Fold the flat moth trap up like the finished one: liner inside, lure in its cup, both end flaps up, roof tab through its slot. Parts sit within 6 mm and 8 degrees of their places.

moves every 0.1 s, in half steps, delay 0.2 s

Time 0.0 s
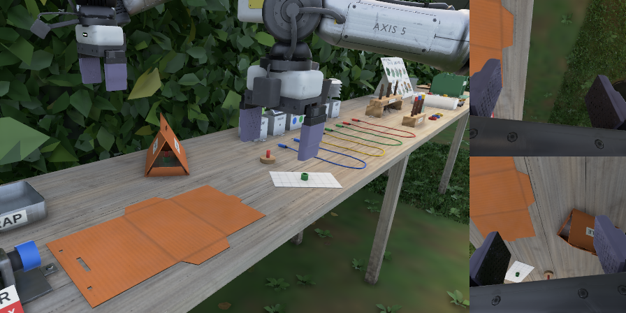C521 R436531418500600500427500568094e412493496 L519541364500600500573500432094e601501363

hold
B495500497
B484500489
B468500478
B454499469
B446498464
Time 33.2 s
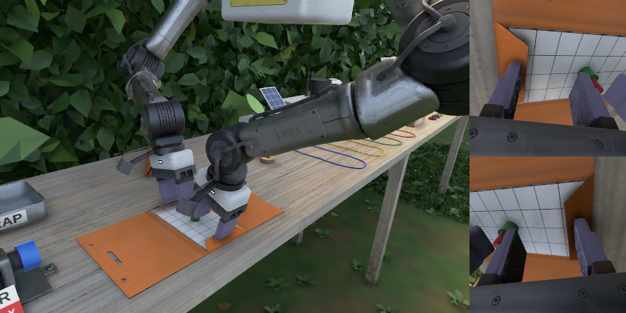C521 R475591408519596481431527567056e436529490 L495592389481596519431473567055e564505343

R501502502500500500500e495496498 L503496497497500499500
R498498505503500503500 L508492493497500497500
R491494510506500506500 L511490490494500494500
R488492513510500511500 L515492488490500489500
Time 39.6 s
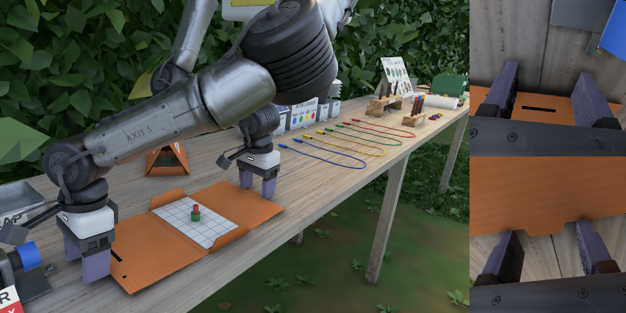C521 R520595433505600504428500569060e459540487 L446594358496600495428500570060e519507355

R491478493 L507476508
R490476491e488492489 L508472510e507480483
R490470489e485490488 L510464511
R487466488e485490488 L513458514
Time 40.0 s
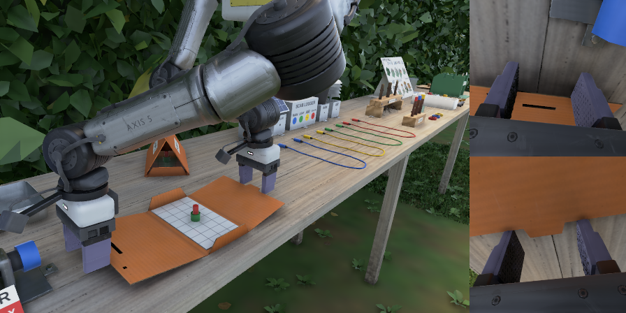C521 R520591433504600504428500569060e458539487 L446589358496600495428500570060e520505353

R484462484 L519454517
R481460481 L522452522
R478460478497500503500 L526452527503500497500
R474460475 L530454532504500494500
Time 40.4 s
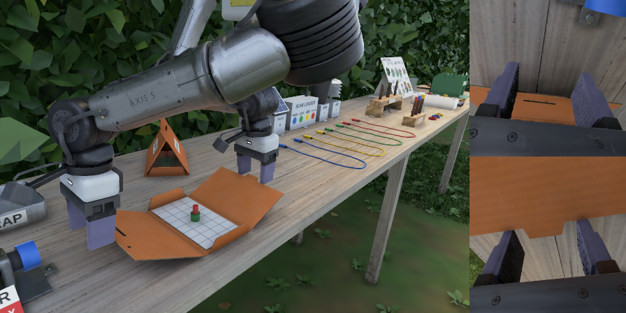C521 R518583431504600504428500569060e456538485 L449579361496600495428500570060e523500348

R471464470495500504500 L537456538504502494500
R467468467495500504500 L542462542505502496500
R464474464495500504500 L546468546505500496500
R464478464497500503500 L546474547502500495500
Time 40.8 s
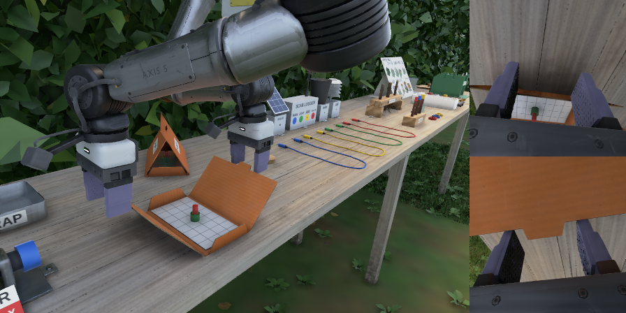C521 R513575426502600502428500570060e453535481 L455569367498600497429500570060e528495343

R462482463497500503500e479478477 L546480547
R464488464 L546486547501500497500
R466494463 L543494544504500499500
R469500466497500503500 L540502541505500496500
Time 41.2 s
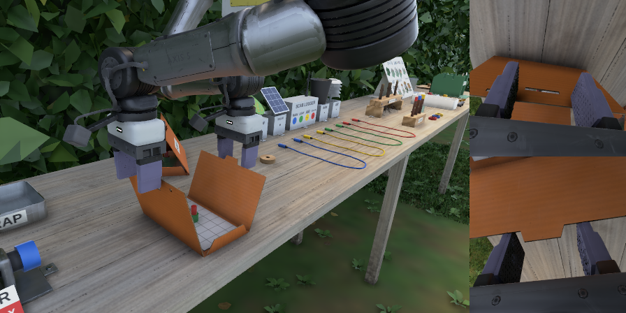C521 R505570418500600500428500570060e449531477 L465564377500600499428501570060e533494341

R467506467488500513500 L535514534511500490500
R465512466479500520500 L529524530517500483500
R468516469474500524500 L524530526521500480500
R474518473474500524500 L518530521522500478500
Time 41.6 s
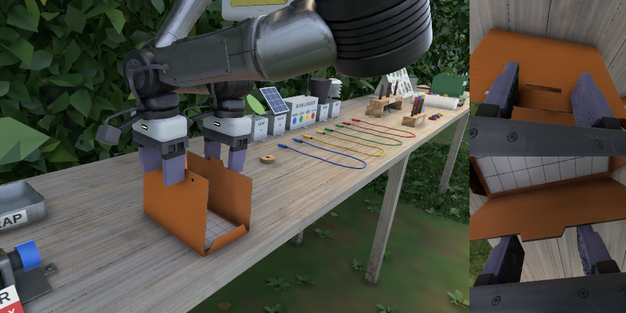C521 R498570411494600494428500570060e446528474 L473565385505600505428500570060e537496341

R479518478478500522500 L514526516522500478500
R483516481481500519500e496494495 L510522511519502483500
R487514486486500513500 L509518507514500487500
R488512489489500510500 L506512506509500490500
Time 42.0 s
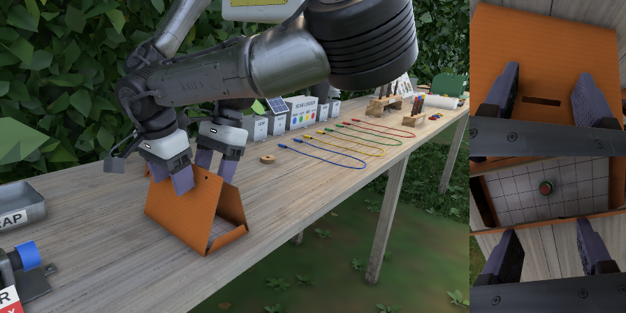C521 R492574405478595477428500570060e445527474 L477571390521596521429500570060e536500343

hold
L500502500501500497500
hold
hold
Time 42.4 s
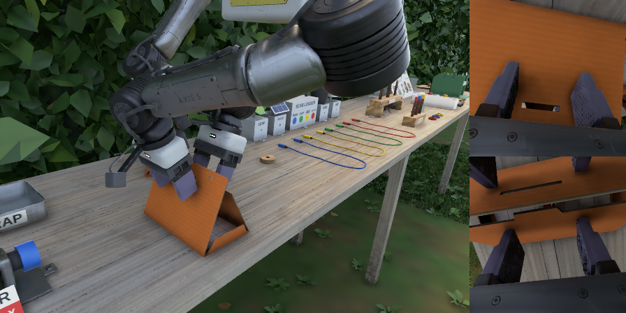C521 R491576403472591471428500570060e445527473 L478573391526593526429500570060e535502345

R499508496497498503500 L504506499502500499500
R498514494494498506500 L506510500504500499500
R501512496494500506500 L510512503503498497500
R502506499 L508512506503498497500
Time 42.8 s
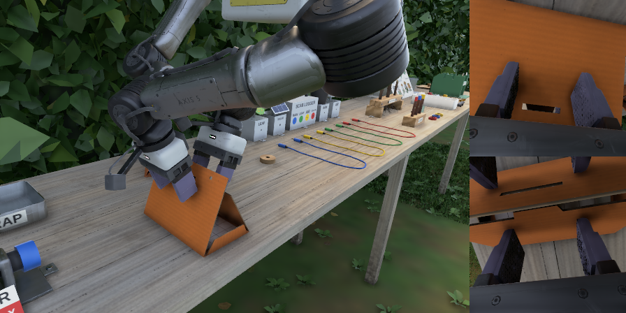C521 R490577403471591469428500569060e445527473 L478574390527592527429500570060e534502345

R501504502498500501500 L507510508
R501502504 L505508507
R504502505 L505506507
L506508506
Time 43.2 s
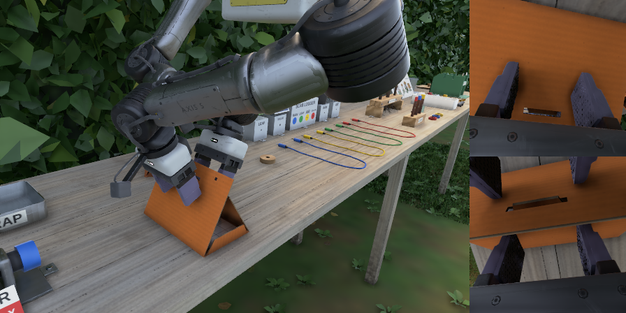C521 R490578403469589467428500569060e446528473 L479576391528591529428500569060e535503345

L506506504
R501502502 L506508504
R500502500 L506508506
R499504498 L506508506
